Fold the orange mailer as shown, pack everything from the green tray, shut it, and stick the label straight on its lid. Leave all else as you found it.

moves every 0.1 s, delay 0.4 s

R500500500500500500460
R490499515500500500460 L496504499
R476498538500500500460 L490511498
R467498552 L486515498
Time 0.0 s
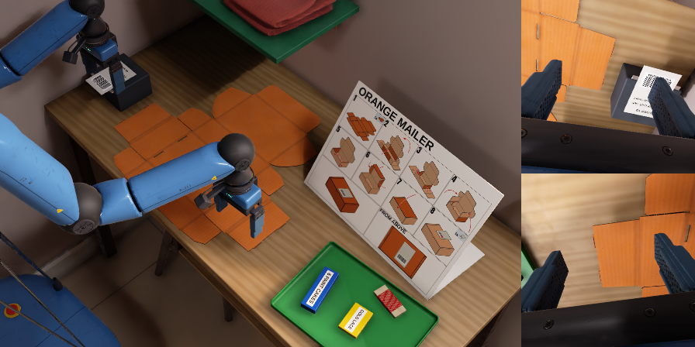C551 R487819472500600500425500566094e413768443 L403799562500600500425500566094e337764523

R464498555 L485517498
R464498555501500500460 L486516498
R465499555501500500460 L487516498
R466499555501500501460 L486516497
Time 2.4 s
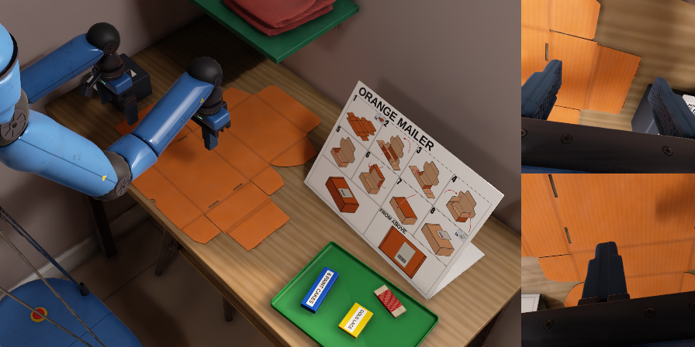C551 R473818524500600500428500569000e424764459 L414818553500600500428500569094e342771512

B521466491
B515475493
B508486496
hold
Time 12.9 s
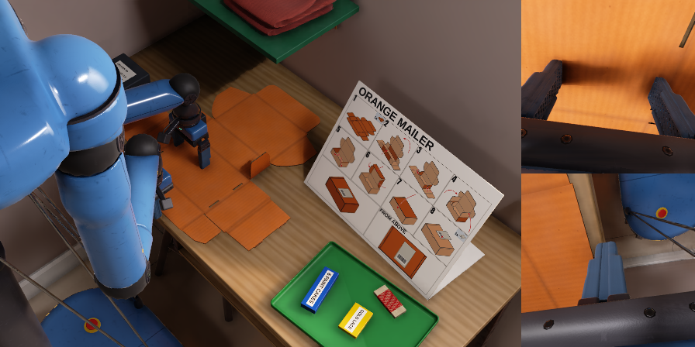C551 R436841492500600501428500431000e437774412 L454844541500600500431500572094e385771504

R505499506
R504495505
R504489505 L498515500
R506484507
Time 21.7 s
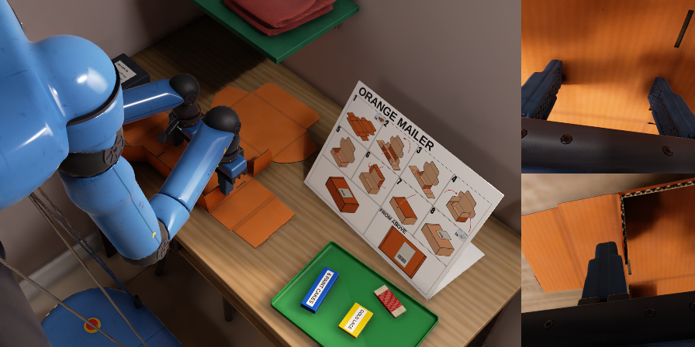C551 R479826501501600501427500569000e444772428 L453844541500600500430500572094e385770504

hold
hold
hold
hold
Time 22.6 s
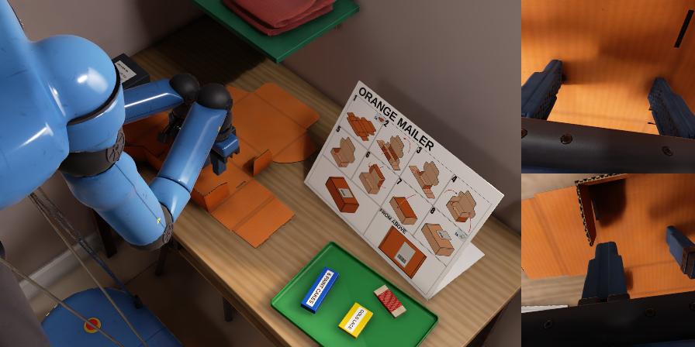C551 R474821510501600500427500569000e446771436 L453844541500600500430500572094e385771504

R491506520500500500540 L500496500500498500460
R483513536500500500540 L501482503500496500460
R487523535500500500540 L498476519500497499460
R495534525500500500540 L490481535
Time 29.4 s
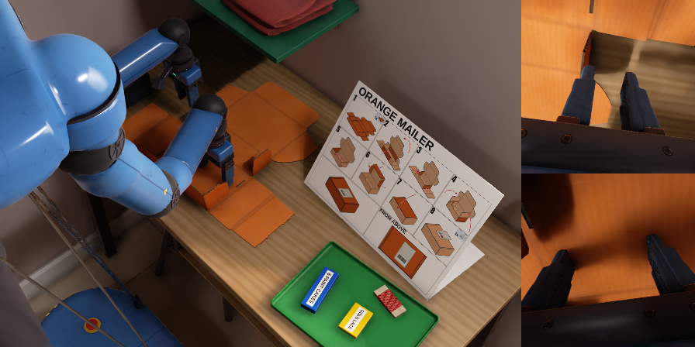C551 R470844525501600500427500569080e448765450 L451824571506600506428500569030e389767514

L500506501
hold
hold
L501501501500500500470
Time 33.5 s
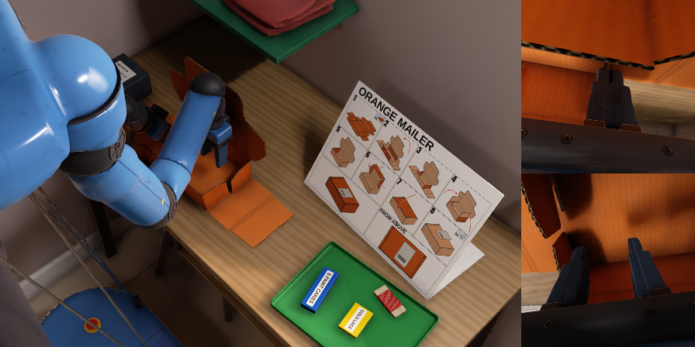C551 R471823521501600501428500569040e447768445 L442836552541581542428500569002e352773485

R538508464499500499500
R538512465
R538515465498500498500
R538517465
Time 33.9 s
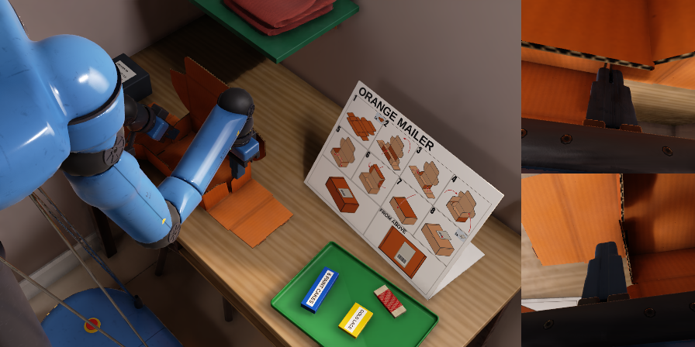C551 R487822505500600501428499569000e449770437 L442836552541581542428500569002e352773485

R535518468
R521526480499500499500
R507533494
R501523500
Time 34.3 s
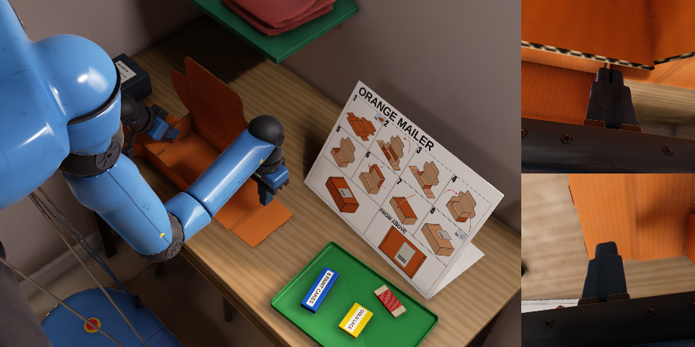C551 R504827489501600499428501569000e451771430 L442836552541581542428500569002e352773485

hold
hold
hold
R501501501
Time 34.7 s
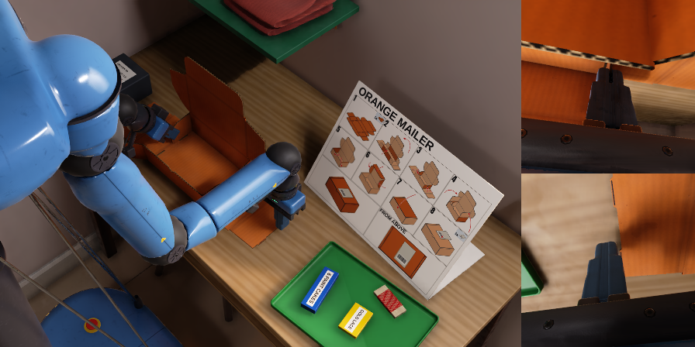C551 R511839482502600498428502569000e453771428 L442836552541581542428500569002e352773485

hold
R500504501500501500500 L499512499
R497510500500502500500 L499514499
R496513500 L499515499
R498512502
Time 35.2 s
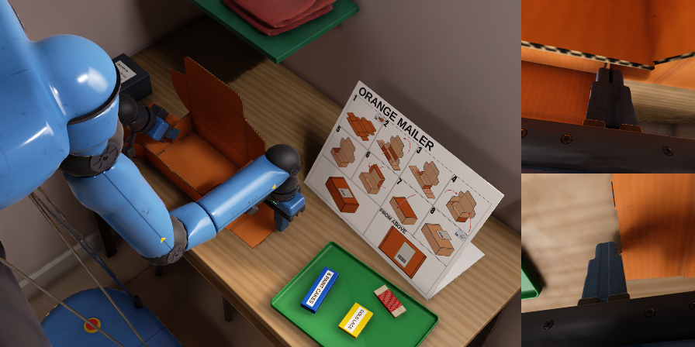C551 R511839482502600498428503569000e453771428 L442836552541581542428500569002e352773485

R499509503
R498505506
R496502506
R496501507
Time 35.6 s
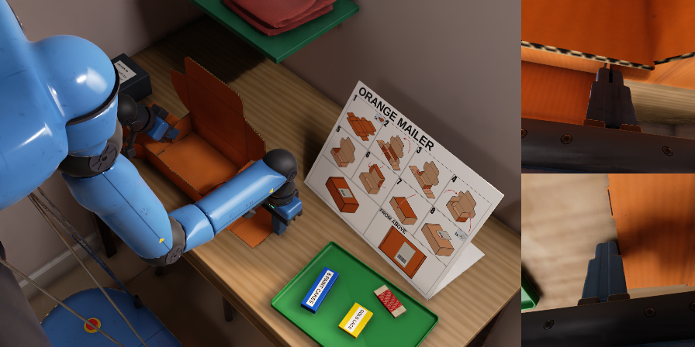C551 R510843482502600498429503570000e453771428 L442836552541581542428500569002e353773485

R495498507501500502500
R495492507502500503500
R495488508506500502500
R494488508512500500500
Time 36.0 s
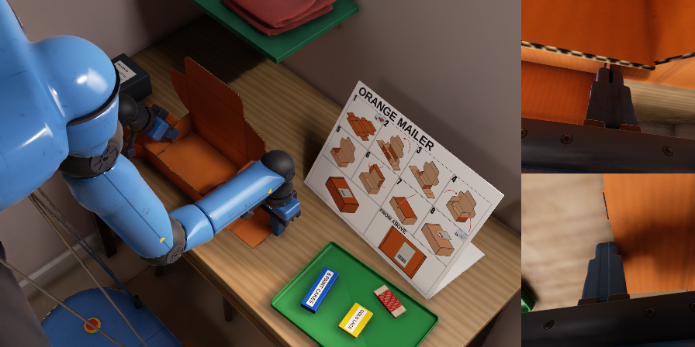C551 R509845482503600498429504570000e453771429 L442836552540581543428500569002e353773485

R495488508517500499500
R494488508519501499500
R493491509519501499500
R492494510519502499500
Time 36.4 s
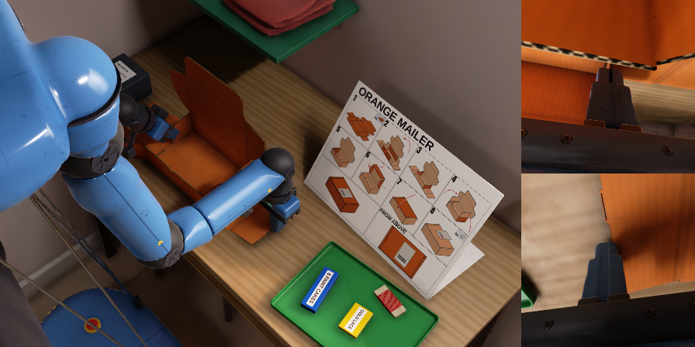C551 R509841483503600503429500571000e451772427 L442836552540581543427500569002e353773485

R491496511519503499500
R490498511519503499500
R488499512518504500500
R490496511518505499500
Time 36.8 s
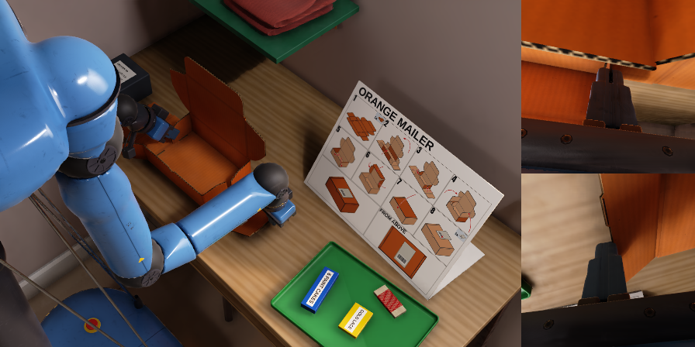C551 R507835485507595530430483570000e443774418 L442836552540581543427500569002e353773485

R490490511514504499500
R488483513508502501500
R486480517
R484480519
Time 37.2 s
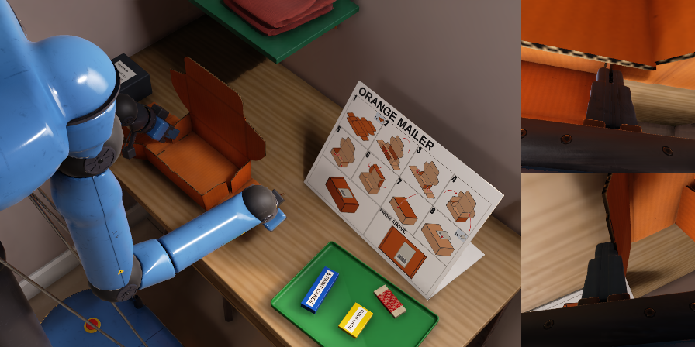C551 R503833489511583554434465567000e434774411 L442836552541581543427500569002e353773485

R486485516
R494494509 L498516499
R499500504
hold
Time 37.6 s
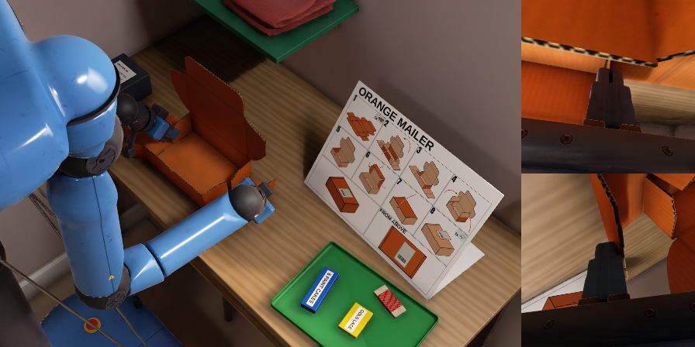C551 R497825494513577562436459565000e429773407 L442835552540581542427500569002e353773485

hold
R496500507500499501540 L499511499496501504500
R491499512500500500540 L499507499494501506500
R489499513500500500540 L499506499
R488501513500500500540
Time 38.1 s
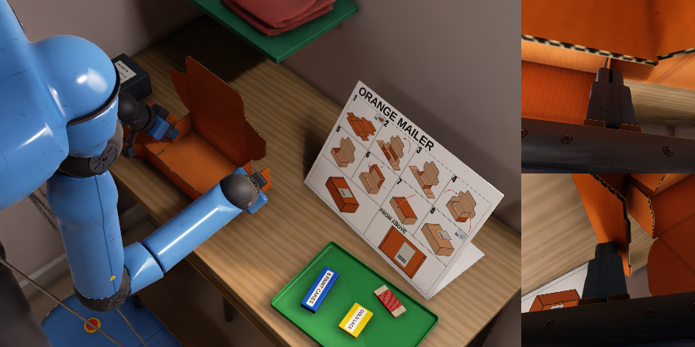C551 R495822497513577562436458565000e429773406 L442835552540581542427500569002e353773485

R488504513501500500540
R488507514501500501540
R487508515
R486509516
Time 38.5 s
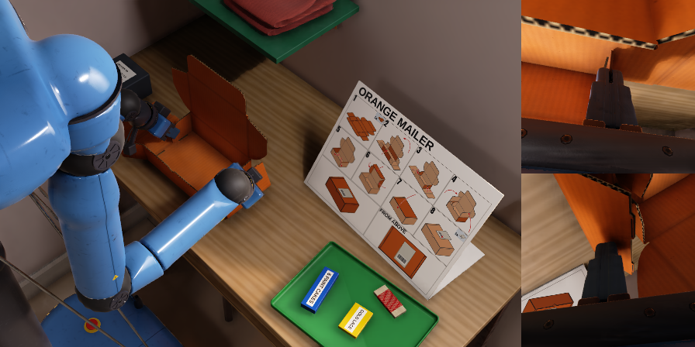C551 R491822500512577562436458564000e430773405 L442835552537584539428500569002e354773486

R488510513
R491509510499499499500
R490507511497499498500
R487505515496500496500
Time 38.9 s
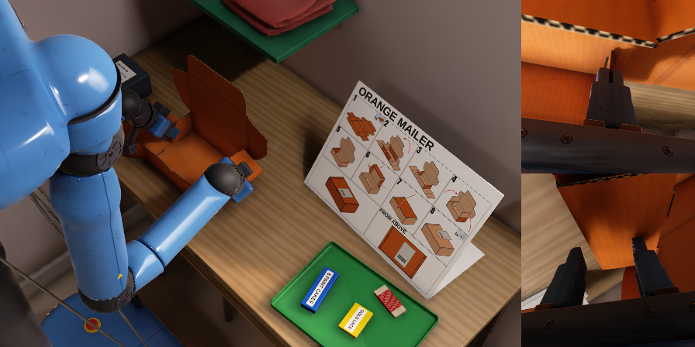C551 R486824506512577563436457564055e431773405 L442835552537584539428500569002e354773486

R487503514495500495500
R491502510494500495500
R495501506496500497500
R498500504499500499500
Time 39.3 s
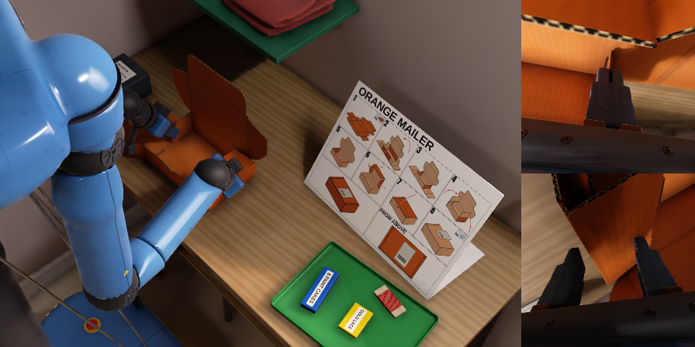C551 R480827511513578562435460565055e433773406 L442835552538584539428500569002e354773486

hold
hold
R502501501500499500472
R504502499500499499500
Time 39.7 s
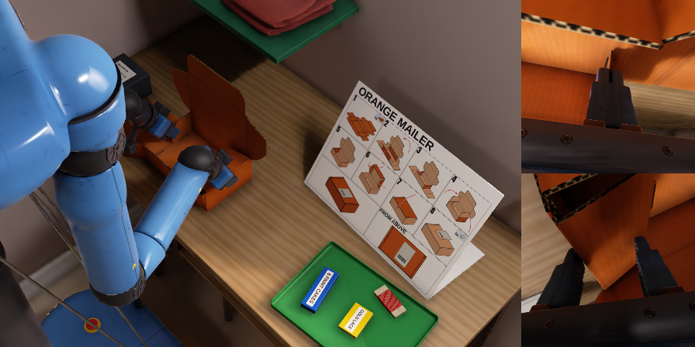C551 R476828514519581555433470568056e435774408 L442835552537584539427500569002e355773486

R505503497499500498500
R505505497496500497500
R503508499492500493500
R499511502489500490500
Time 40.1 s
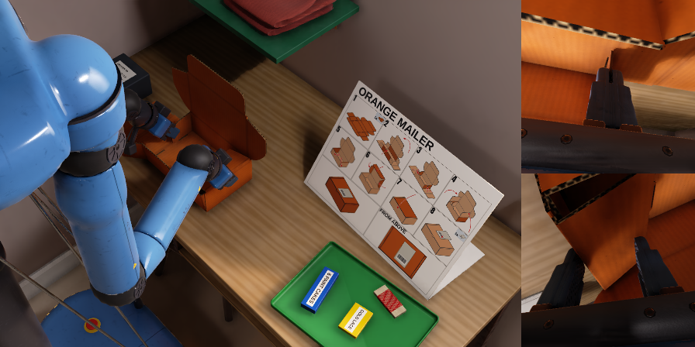C551 R477828514520581555433471568055e435774408 L442835552537584539427500569002e354773486

R498514503488500489497
R499515503489500490500
R499517503492500493500
R499519502495500496508
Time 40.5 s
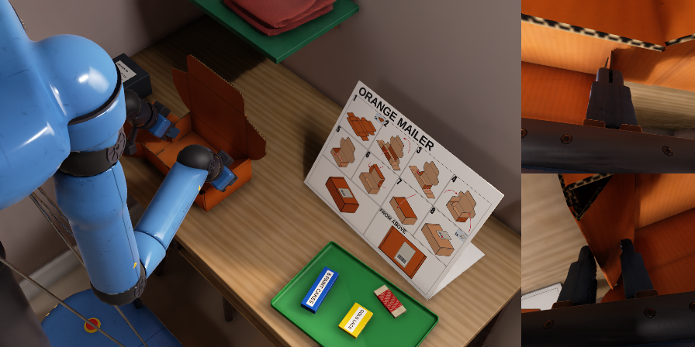C551 R479829513525583550431480569029e436774409 L442835552537584540427500568002e354773486

R498519502497500498500 L500504499496502504500
R498520503497499499500 L500501499495502505500
R499516503497499500500 L500501499495502505500
L501501498
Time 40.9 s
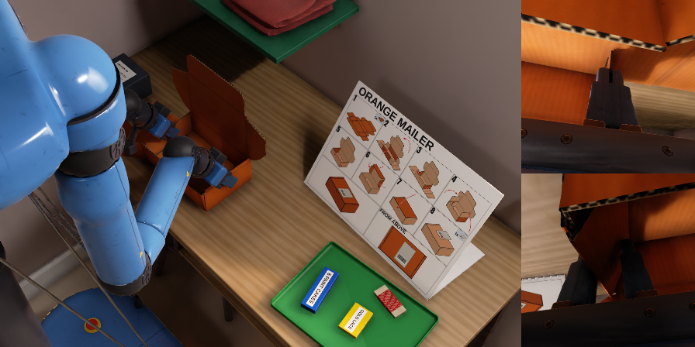C551 R479833513539584537429501571029e438774414 L442835552537584540427500568002e355773486

R499506502
hold
hold
hold
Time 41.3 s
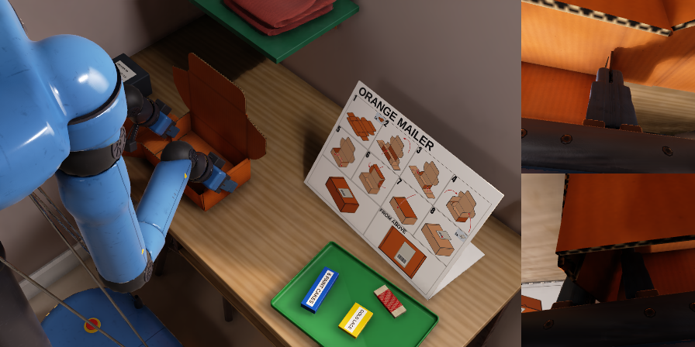C551 R479838513541584536429504571029e438774415 L442835552534586537427500568002e356773487

R503503498499500500490
R506502495
R505501496499500499490
R503501498499500499490
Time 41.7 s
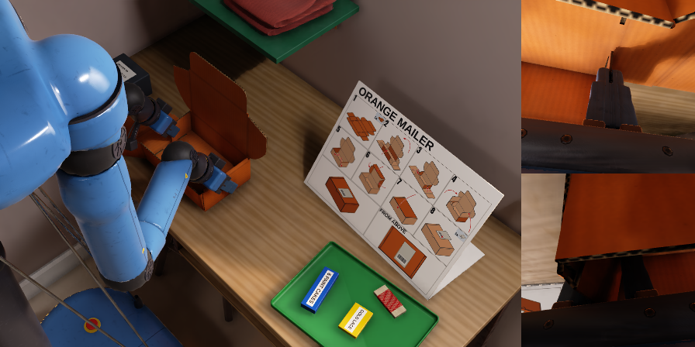C551 R479839513540584535429505571029e438774416 L442835552533587536427500568002e357774487

R501501499499500499490
R501501500499501499490
R501501500498501498492
R501501501498500498493
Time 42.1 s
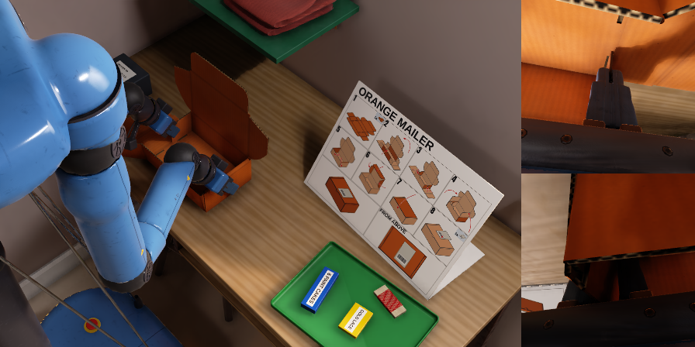C551 R480839512540585535429504570021e438774415 L442834552534587536428500569002e357774487

R500501501498500498493
R500501501498500498493
hold
hold
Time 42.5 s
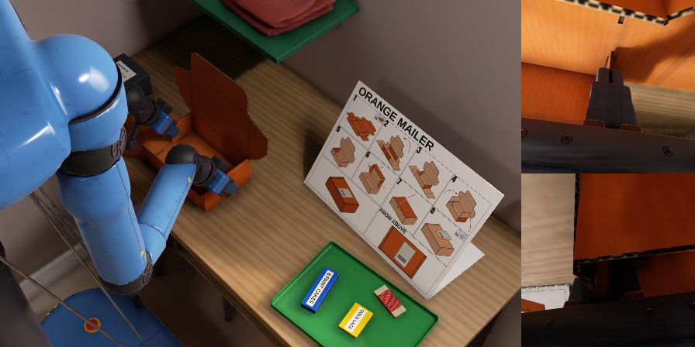C551 R480839511539585536429503571014e438774414 L442834552534587536427500569002e357773487

R500505501498499498508
R501508501
R501512500
R501516500497500498500
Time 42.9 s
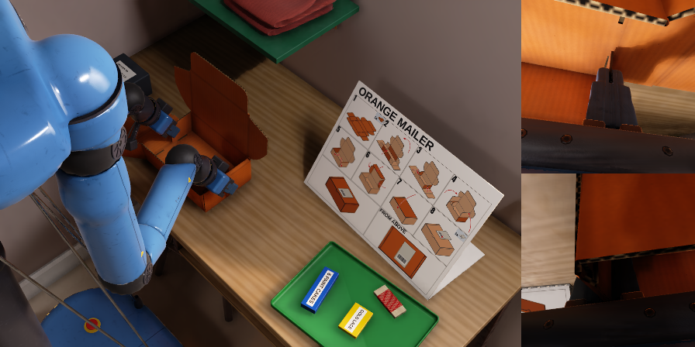C551 R480839511539585536430503571013e438774414 L442834552534587536427500569002e357773487

R501518500
R501517500498500498508
hold
hold
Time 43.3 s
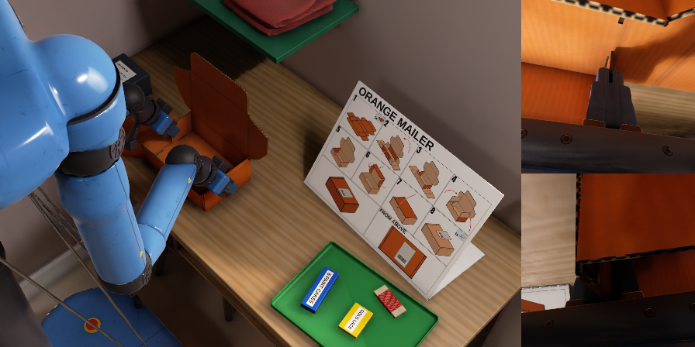C551 R480839511539585536429502571013e438774414 L442834552533587536427500569002e357773488

hold
R502514501
R502514501
R502516501 L501502499498501501500
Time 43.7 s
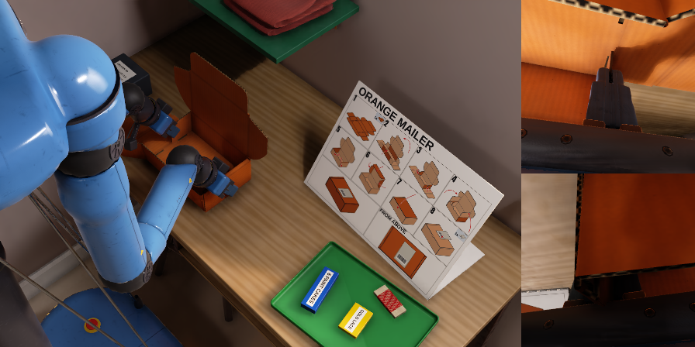C551 R480841511538586535429503570015e438774415 L442834552533587536427500569002e357773488

R502518501 L501501499498501502500
hold
hold
hold
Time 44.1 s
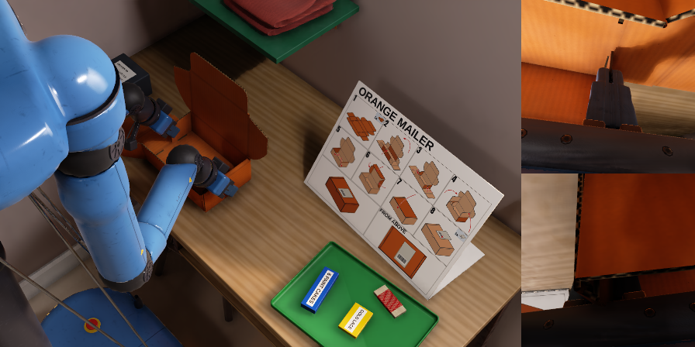C551 R480841511538586534429504570015e438774416 L442834552533587536427500569002e357773488

hold
hold
hold
R502504501501500496490
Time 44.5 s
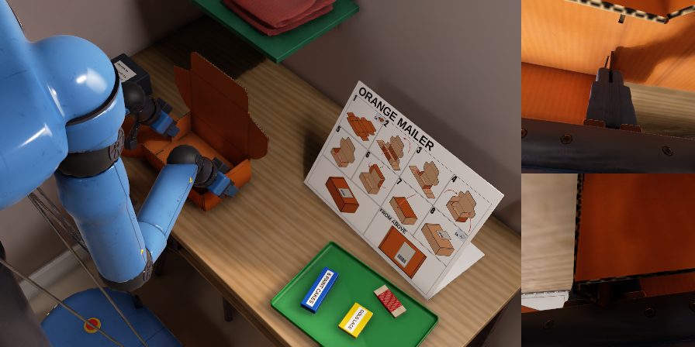C551 R480841511538586534429503570015e438774416 L442834552533588535427500568002e357774488

R502494501
R502492502500500495500
R501495502499499495500 L500502499
R501498501498499495493
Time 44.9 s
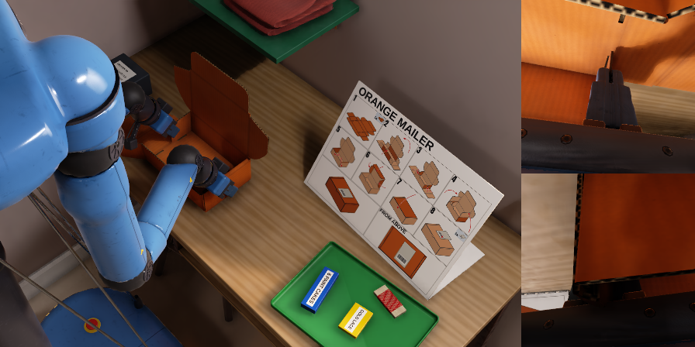C551 R480841511538586534429503570015e438774416 L442834552533588535427500568002e357774488

R501500501499500495494
R502500502499500496494
R502500502
hold
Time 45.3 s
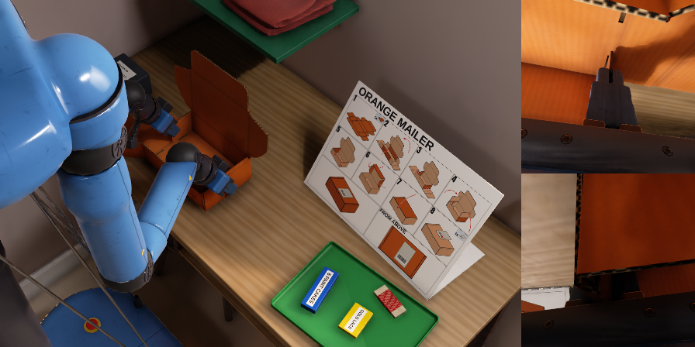C551 R480839511539586534429504571013e438774415 L442834552533588534427501568002e357774488

hold
hold
hold
hold
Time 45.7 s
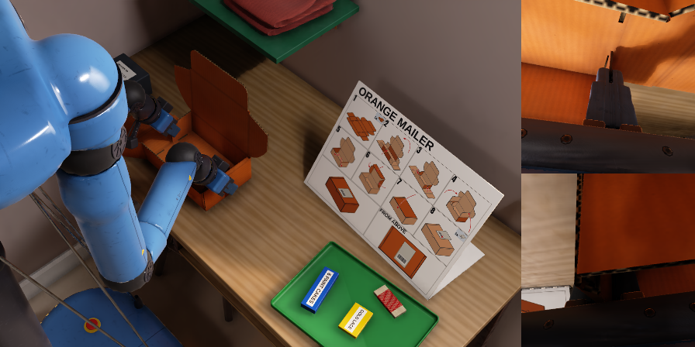C551 R480839511539586534429504571013e438774415 L443834552533588534427501568002e357774488

R501503501499499496508
R501506501500500497500
R501509501500500497500
R501510501
R501512500499500496508
R501514500
